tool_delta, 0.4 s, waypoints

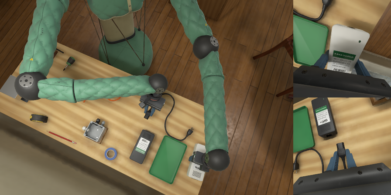R 15 974 198, -17 89 -42, -88 5 47, 23. L 253 981 -44, -9 99 -10, 94 6 -33, 70. Camera 1041, 0 96 27, 100 0 0

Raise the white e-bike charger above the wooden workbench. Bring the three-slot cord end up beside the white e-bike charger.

R531488463532508461477 L516474438518495474490
